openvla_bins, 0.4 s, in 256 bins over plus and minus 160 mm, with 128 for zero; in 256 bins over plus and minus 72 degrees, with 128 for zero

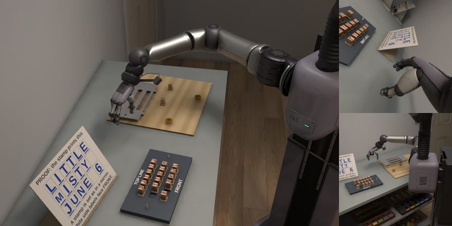R -154 10 1335, -2 81 58, -62 45 -65, 62, tips 13 2 105, 20 77 106, 5 77 105, -8 34 55. Base. Camera 935, 0 -80 -61

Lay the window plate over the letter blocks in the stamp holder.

123 99 203 126 108 113 197 128 128 128 128 128 128 128 128 128 128 128 128 128 128 128
